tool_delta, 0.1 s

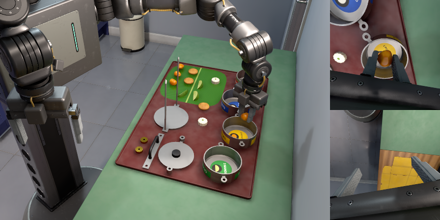R -243 506 509, 0 100 0, 100 0 2, 110. L 295 775 890, 0 100 0, 64 0 -77, 30. Base. Camera 867, 0 64 77, 100 -1 0

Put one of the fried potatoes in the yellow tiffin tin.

R501500499 L500503503499500499499 B500500500
